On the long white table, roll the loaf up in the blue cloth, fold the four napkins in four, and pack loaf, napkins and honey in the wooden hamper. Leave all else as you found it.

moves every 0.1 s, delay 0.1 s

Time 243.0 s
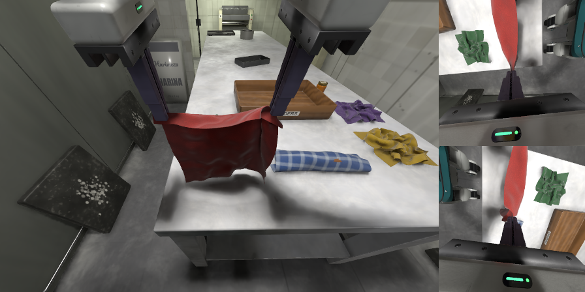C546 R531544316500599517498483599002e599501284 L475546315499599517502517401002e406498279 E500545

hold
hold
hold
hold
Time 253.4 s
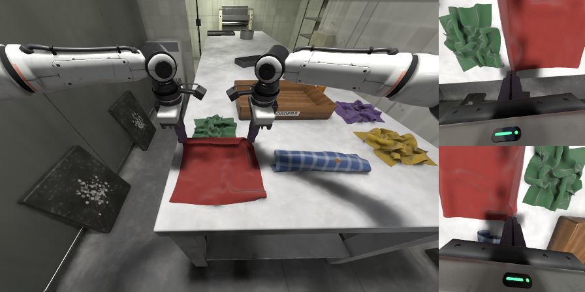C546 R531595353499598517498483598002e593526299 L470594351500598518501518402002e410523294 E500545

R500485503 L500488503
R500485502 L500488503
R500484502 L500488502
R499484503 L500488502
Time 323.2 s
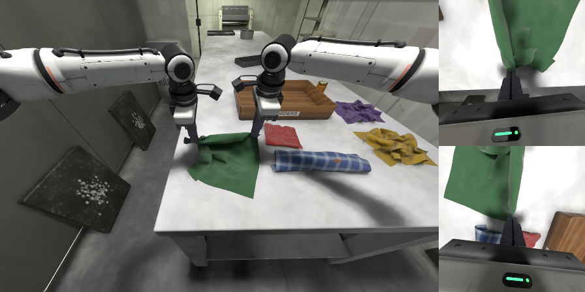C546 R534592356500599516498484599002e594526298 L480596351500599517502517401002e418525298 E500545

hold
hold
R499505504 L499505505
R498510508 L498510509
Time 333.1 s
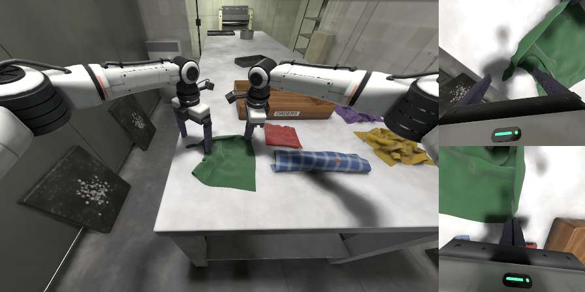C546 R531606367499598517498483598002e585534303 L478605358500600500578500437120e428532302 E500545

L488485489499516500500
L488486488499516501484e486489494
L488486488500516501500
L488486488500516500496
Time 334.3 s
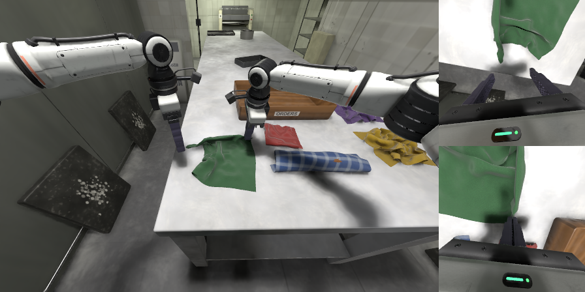C546 R531606367500598517498483598002e585534303 L467592347500600500536500407100e412525296 E500545

R500511506500501499524
R499509505
hold
hold
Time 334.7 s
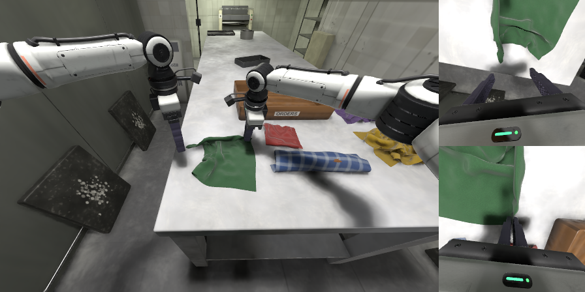C546 R531609368501599517499483599017e583536303 L467592347499600500536500407100e413525296 E500545

R501498500501500500504
R501492501
R501485501500500500504
R501482501
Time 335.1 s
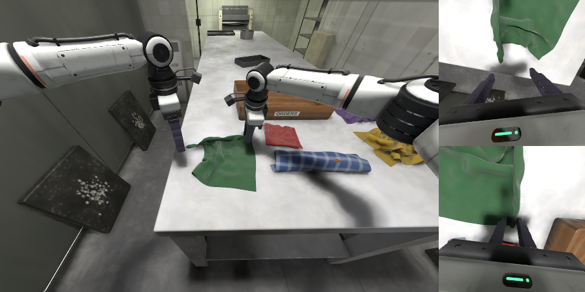C546 R531608369501598518499482598030e583535303 L467592347499600500536500407100e412525296 E500545

R501483499
R503487489498500500500
R505492477497500500500
R506495471497500500500e519493493
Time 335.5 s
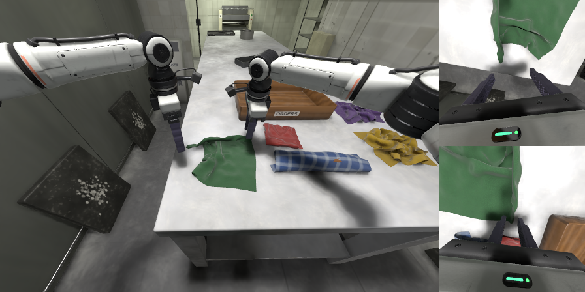C546 R532601367501599517499483599034e585532302 L467592347500600500536500407100e413525296 E500545

R506495470497500500500e519492492
R505495469496500500500e518495492
R505494470496500500500e517497492
R506494470496500500500e514495493
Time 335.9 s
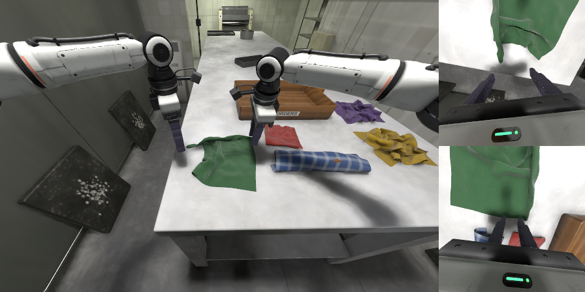C546 R534598354501599513498487599034e593530299 L467592347500600500536500407100e412525296 E500545

R506495470496500500500
R506495470496500500500
R505494470495500500500
R505494470496500500500
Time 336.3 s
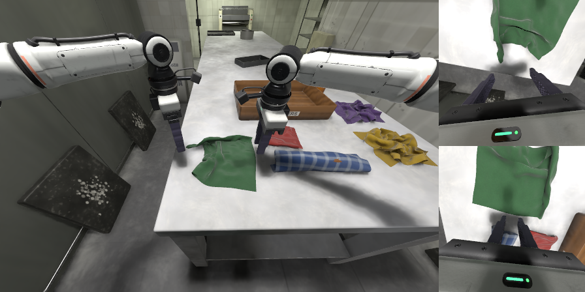C546 R537596341500600508498492600034e601528295 L467592347500600500536500407100e412525296 E500545

R505495470496500500500
R505495470496500500500e512495491
R505495473496500500500
R504497483
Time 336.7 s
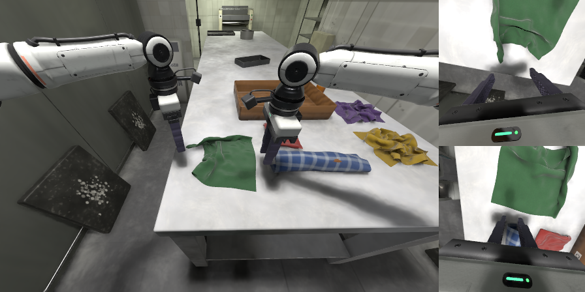C546 R539593327500600503498497600034e606527292 L467592347500600500536500407100e412525296 E500545

R501499494
hold
hold
R496503498499502500503 L504502494500493500500
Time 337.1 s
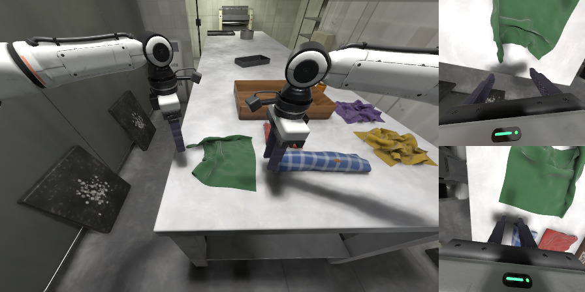C546 R540592323500600501498499600034e608526290 L467592347500600500536500407100e412525296 E500545

R492505496499503500500 L507504487500487500497
R490506496500503500500 L508504484500484500500
R490506496500503500500 L508504484500484500500e498495498
R491506496500503500500 L508505484500485500500
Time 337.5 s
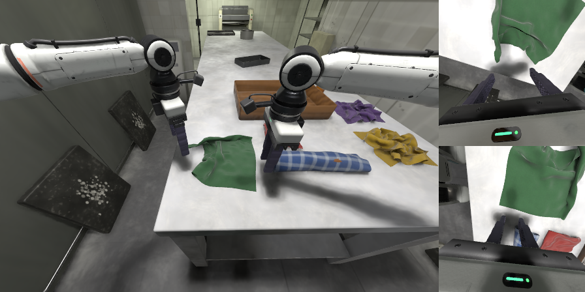C546 R537594322500600500502500600037e606526292 L470593342499600500551501414100e411524295 E500545

R491506496500503500500 L508504484500485500496
R490506495500503500500 L508504484500484499500
R490506495500503501500 L508504484500484499500
R490506496500503501500 L508505484499484500500
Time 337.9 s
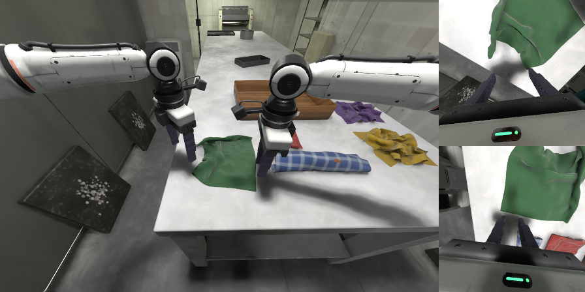C546 R533597320501600500507500600037e603527294 L473595335499600501570501429093e411523294 E500545

R491506496500503500500 L508505485499484500497
R492506496500503500500 L509505486500485499500
R493506497500502500500 L509506486500485499500e502497500
R496508498 L509509488499484500500e504497501
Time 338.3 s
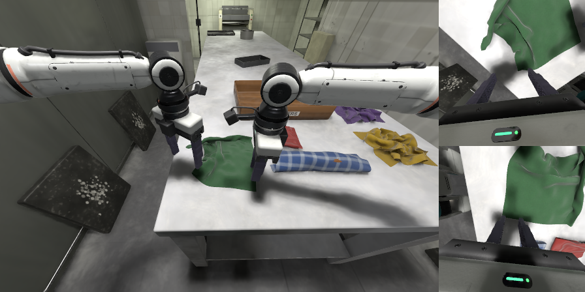C546 R529599318500600500511500599037e601528295 L477597329500600501585501447090e411523294 E500545

R499509499 L510512491500484500500
R500510500 L510513493500485500500
R500510500 L510513493500485500500
R500511500 L508513494500487500500
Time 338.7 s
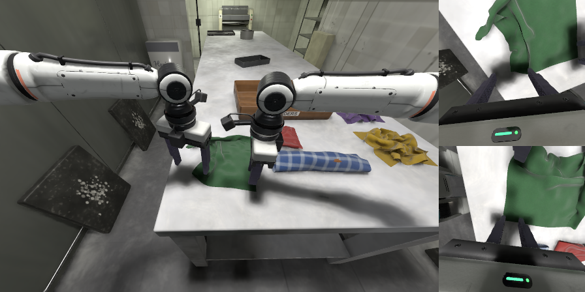C546 R528603317500600500512500599037e600530296 L481602325499600500595501469090e413523296 E500545

R500512500 L507514495500490499500
R500514500e499503501 L504516497
R500514500 L501517499500498500500
R500509500 L500511500
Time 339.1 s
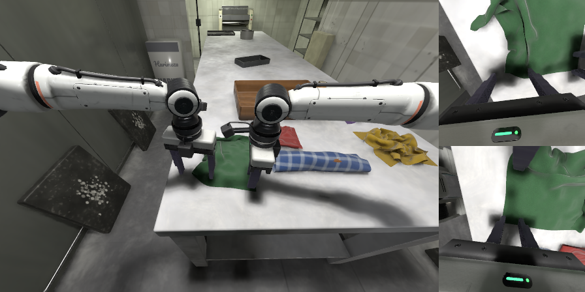C546 R528609317500600499512500599037e600532297 L484608322500600500599500484090e415525297 E500545

hold
hold
hold
R500500501
R500501501
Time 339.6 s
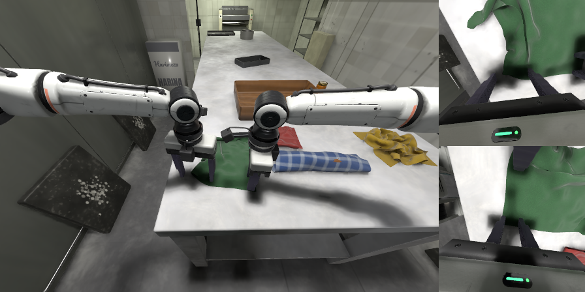C546 R528611317500600500512500599037e600533297 L484611322500600500599500485090e416527298 E500545

R500502500
R500504500
R500504500
R500505500
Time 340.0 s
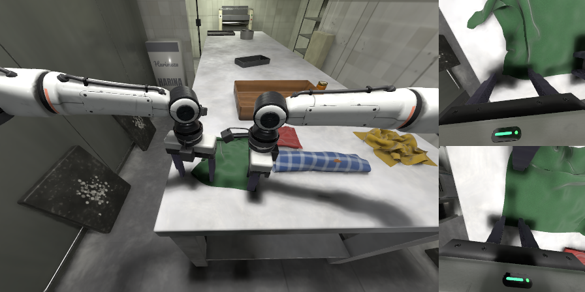C546 R528612317500600500512500599037e600534297 L484611322500600500599500485090e416527297 E500545

hold
hold
R500504500
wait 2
R500504500500500500494
hold
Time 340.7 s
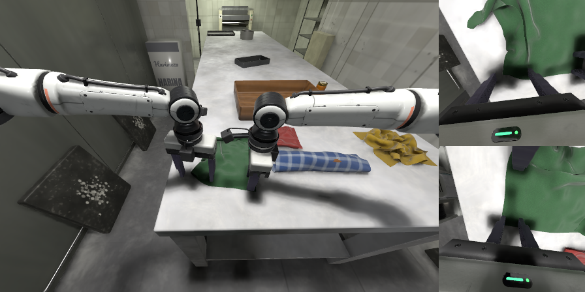C545 R528612318500600500512500599037e600534297 L484611322500600500599500485090e416527298 E500545

hold
hold
R501504501499500500495
hold
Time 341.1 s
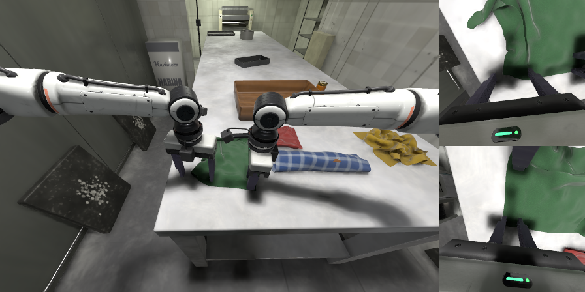C546 R528612318500600500512500599031e600534297 L484611322500600500599500485090e416527298 E500545

hold
hold
R500504501500501500494
hold
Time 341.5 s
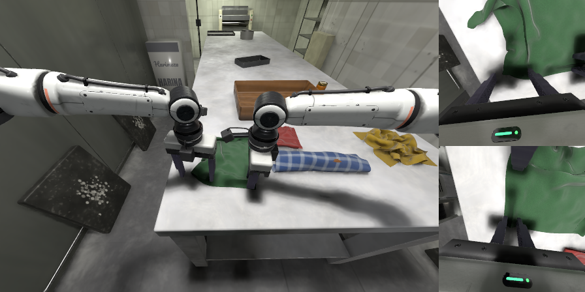C545 R528612318500600500512500599020e600534297 L484611322500600501599500485090e416527298 E500545

R501504500
hold
R501504500500500500495
R501504501
hold
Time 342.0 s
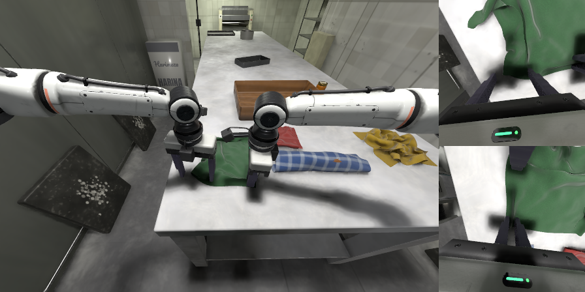C546 R528612318500600500513500599015e600534297 L484611322500600500599500485090e416527298 E500545

hold
R501505501499500500495
hold
hold
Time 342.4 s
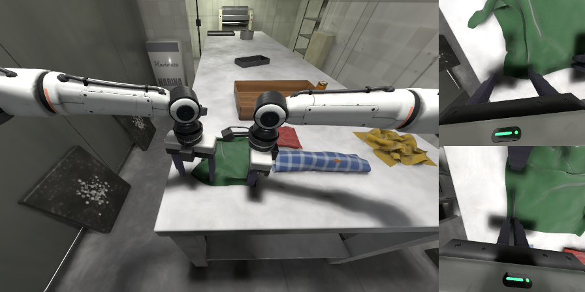C545 R528612319500600499513501599010e600534297 L484611322500600501599500485090e416527298 E500545

hold
R501504501500500499497
hold
R500505500500500500504
hold
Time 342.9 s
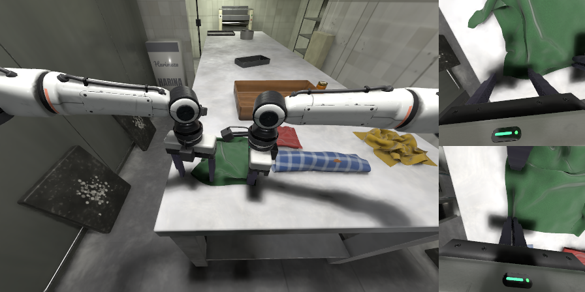C546 R528612319500600500513500599004e599534297 L484611322500600500599500485090e416527298 E500545

R501505500500500500495
R501504501
hold
hold
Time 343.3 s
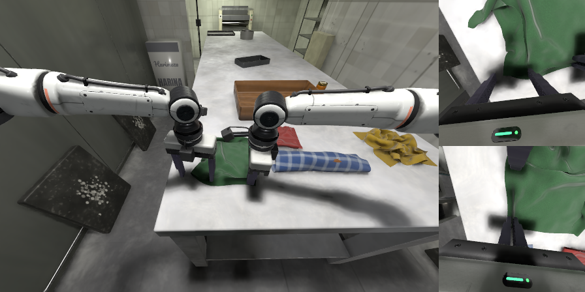C546 R528612319500600500513500599006e600534297 L484611322500600501599500485090e416527298 E500545

hold
R500505500
hold
hold
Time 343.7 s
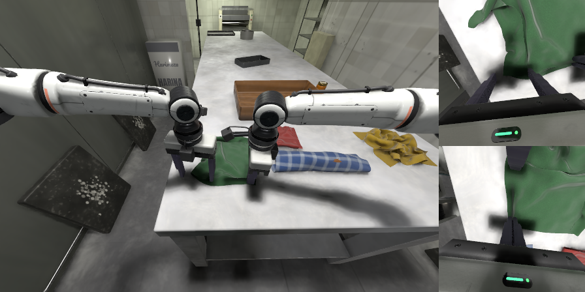C545 R528612319500600500513500599002e600534297 L484611322500600501599500485090e416527298 E500545

R501504500
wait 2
L500502504499501500500
L499503508
L496503506
L492501503
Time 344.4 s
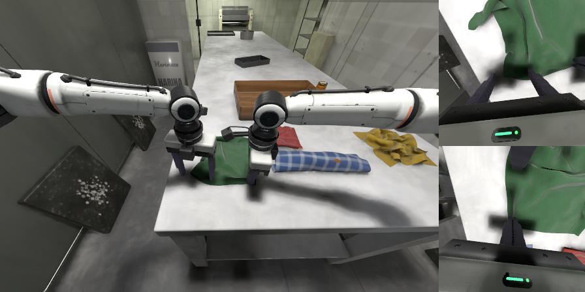C545 R528612319500600500513500599002e600534297 L484612324500600500599500484090e416527298 E500545

L490500501
L490500502
L490500502
L490500501e493497496
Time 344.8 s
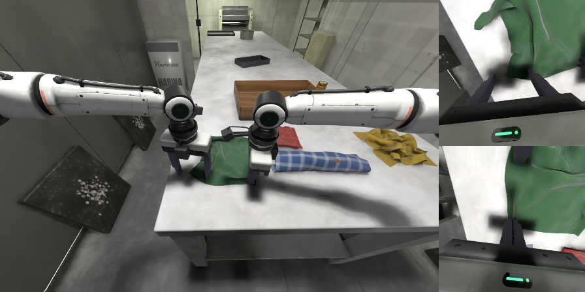C545 R528612319500600500513500599002e600534297 L480612325500600500599500484090e413528297 E500545

L490501501e493497496
L490501501
L490500502
L491500502
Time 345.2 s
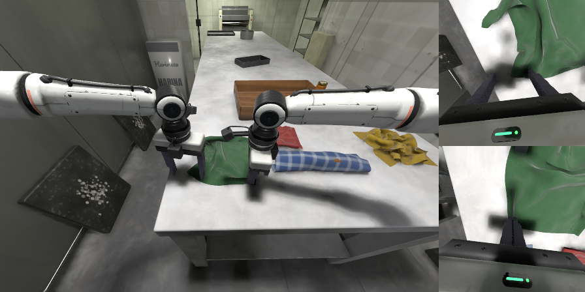C546 R528612319500600500513500599002e600534297 L476612325500600500599500484090e409527295 E500545

L491500502
L490500501
L490500501
L490501502
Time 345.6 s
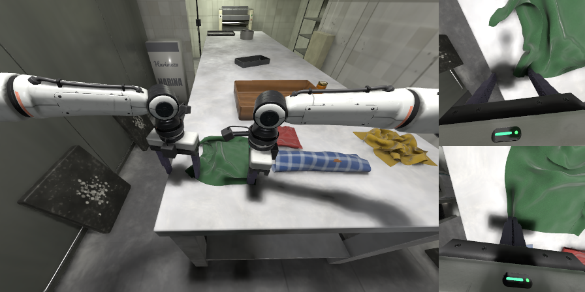C546 R528612319500600500513500599002e600534297 L471612326500600500599500484090e406527293 E500545

L490501502
L490500501
L490500501
L490501501
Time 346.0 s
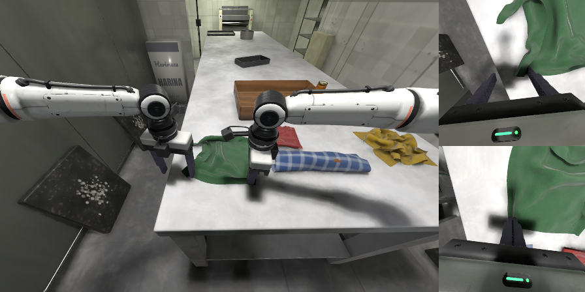C546 R528612319500600500513500599002e600534297 L467612326500600500599500484090e403528291 E500545

L490501502
L491500502
L490500502
L490500501
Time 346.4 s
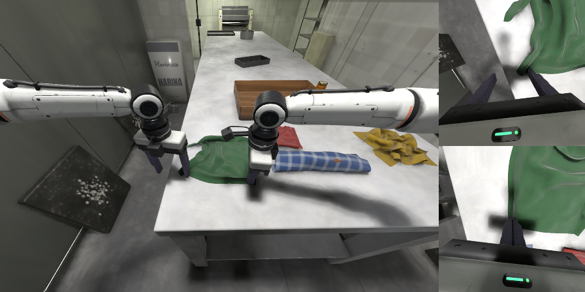C545 R528612319500600500513500599002e600534297 L463612326500600500599500484090e400528289 E500545

L490501501
L491501502
L495500501e498498498
Le500496499
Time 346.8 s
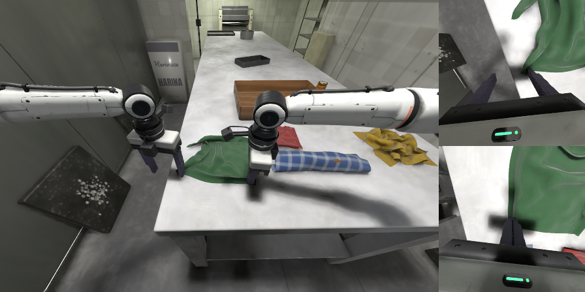C545 R528612319500600500513500599002e600534297 L458612327500600500599500484090e397529287 E500545

hold
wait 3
L500501501
hold
hold
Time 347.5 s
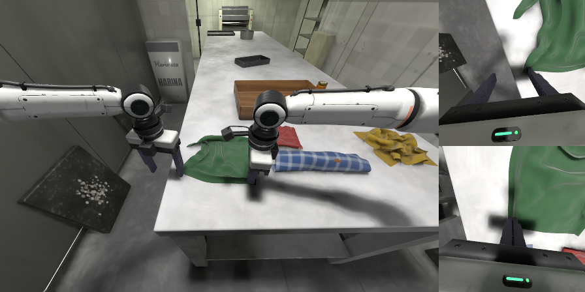C545 R528612319500600500513500599002e600534297 L458612327500600500599500484090e397528287 E500545

hold
L502491501500506500493
L503482501500513500486
L505482501500516500500
L506488502500516500480
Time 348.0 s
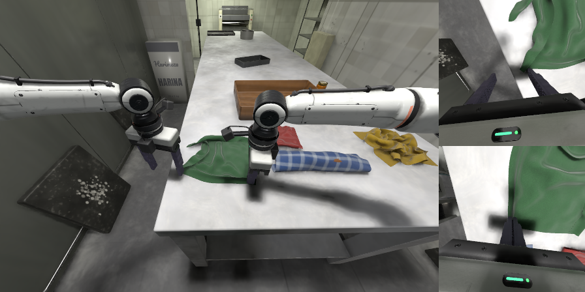C546 R528612319500600500513500599002e600534297 L459608327500600500597500475090e397526287 E500545

L507492504500516500500
L507495505500516500493
L508497505500516500500
L509498504500517500494e508497505
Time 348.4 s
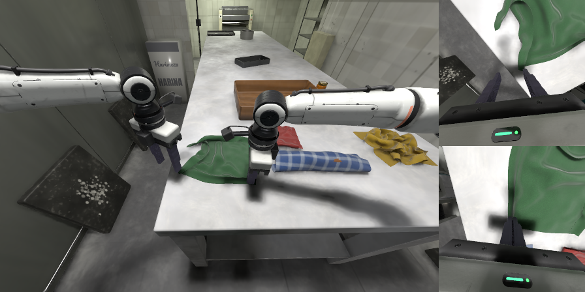C546 R528612319500600500513500599002e600534297 L461603328500600500587500452063e399525288 E500545

L509497504500517500500
L508496505500516500494
L508497505500516500500
L508497505500516500493
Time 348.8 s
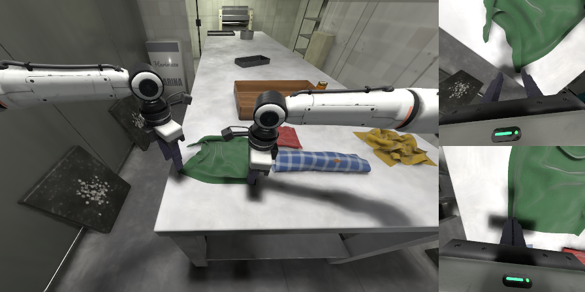C545 R528612319500600500513500599002e600534297 L465602330500600500572500431051e402525290 E500545

L508497505500517500500
L508497505500517500494
L508497505500516500500
L508497505500515500500
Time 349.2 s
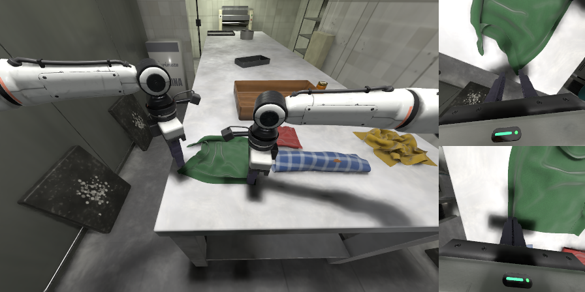C545 R528612319500600500513500599002e600534297 L469601332500600500552500415038e405526293 E500545

L505499503500509500500
L501500501500503500500
hold
L500500501
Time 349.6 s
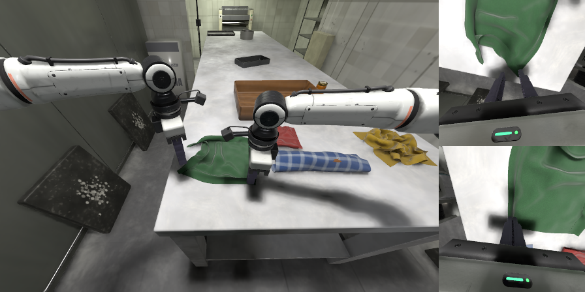C546 R528612319500600500513500599002e600534297 L471600333500600500539500408038e407526294 E500545

L501501500500499500491
L504503498500494500500e502497500
L507506495500489500482e504497501
L509507493500488500500
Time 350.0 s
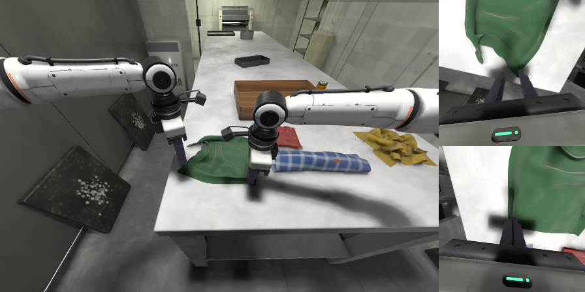C545 R528612319500600500513500599002e600534297 L471600333500600500543500410038e408525294 E500545

L510507492500488500473
L509507492500487500500
L509507493500487500495
L509507493500488500500
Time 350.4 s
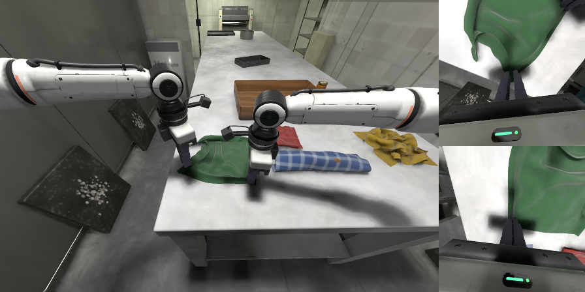C546 R528612319500600500513500599002e600534297 L475603329500600500559500419011e410525295 E500545

L508507494500488500495
L506509495500491500500
L504511497500495499500
L502512499
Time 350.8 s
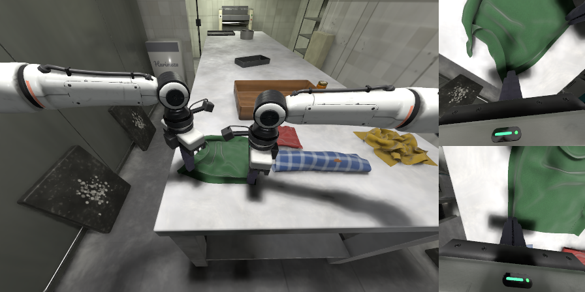C545 R528612319500600500513500599002e600534297 L479606327499600500572501431000e412526296 E500545

L501512500500499500500
L500508500
hold
hold
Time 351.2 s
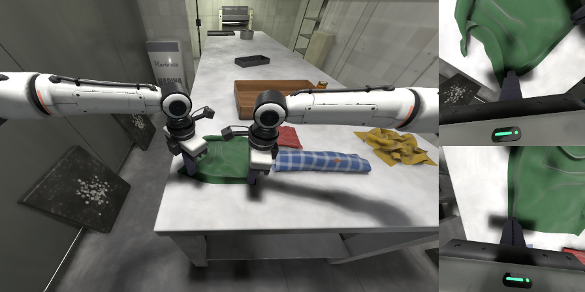C546 R528612319500600500513500599002e600534297 L479611326500600500574500432000e412528296 E500545

hold
hold
L500501501
L500502501
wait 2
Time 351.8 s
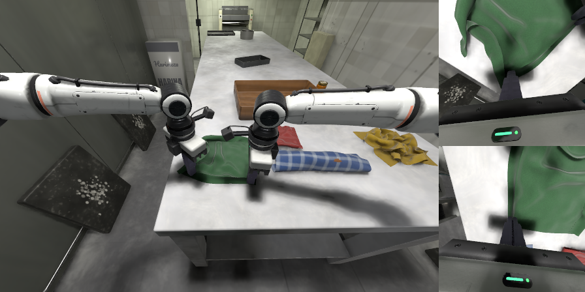C545 R528612319500600500513500599002e600534297 L479611326500600500574500432000e412528296 E500545

L501501500
L501502500
hold
L499501501500500500510
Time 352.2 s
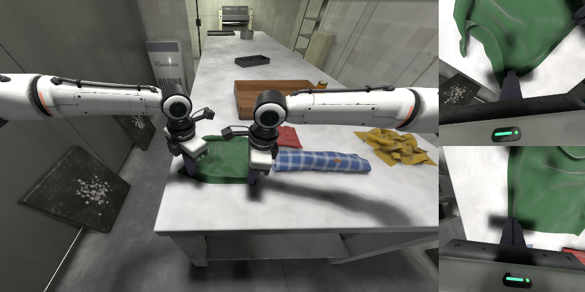C545 R528612319500600500513500599002e600534297 L479612326500600500574500432000e412529297 E500545

L498501502500500500509
L497502503500500500514
L497502503
L497502503500500500512
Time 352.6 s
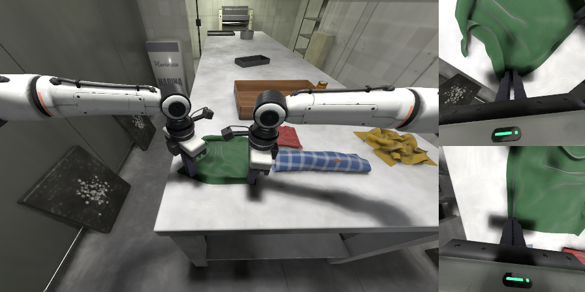C545 R528612319500600500513500599002e600534297 L479612327500600501573500432008e412529296 E500545

L497502504
L496502504500500500520
L497503503
L497503503500500500507
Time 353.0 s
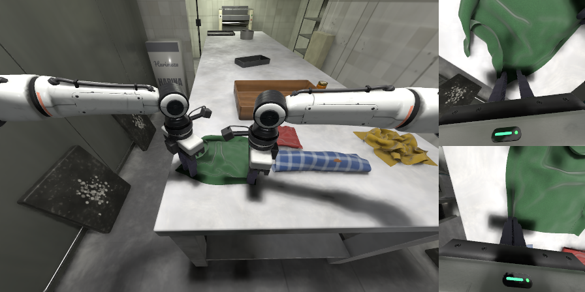C545 R528612319500600500513500599002e600534297 L477612328500600501573500432028e411529296 E500545

L496502503
L496502503500500501507
L496503503
L497502503500500500507
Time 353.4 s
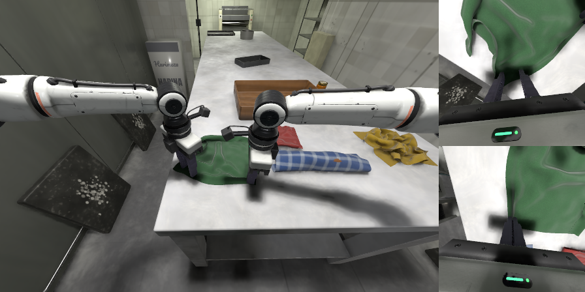C545 R528612319500600500513500599002e600534297 L476612329500600501573500432042e410529296 E500545

L496502504
L497503504500500500507
L497503503
L497503502
